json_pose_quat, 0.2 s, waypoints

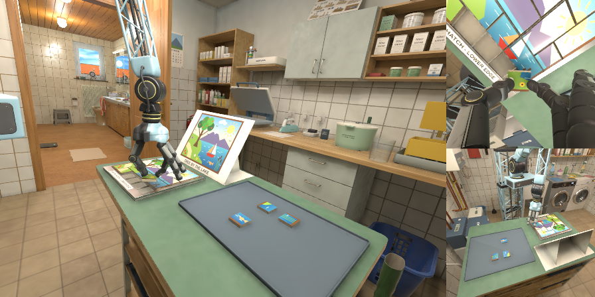R 497 -101 79, -1 0 -100, 58 -81 0, 24, tips 0 -24 176, 30 108 170, 0 22 178, -30 101 174. Base. Camera 29 -651 363, 84 48 -26, 51 -86 8
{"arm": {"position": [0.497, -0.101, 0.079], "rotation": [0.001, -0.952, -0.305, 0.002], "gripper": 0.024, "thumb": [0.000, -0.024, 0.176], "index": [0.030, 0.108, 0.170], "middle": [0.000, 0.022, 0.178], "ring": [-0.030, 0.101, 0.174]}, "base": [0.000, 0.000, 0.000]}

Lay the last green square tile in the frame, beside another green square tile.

{"arm": {"position": [0.505, -0.017, 0.072], "rotation": [0.001, -0.998, -0.070, 0.002], "gripper": 0.008, "thumb": [0.000, -0.018, 0.174], "middle": [0.000, 0.011, 0.174], "ring": [-0.030, 0.100, 0.174]}}
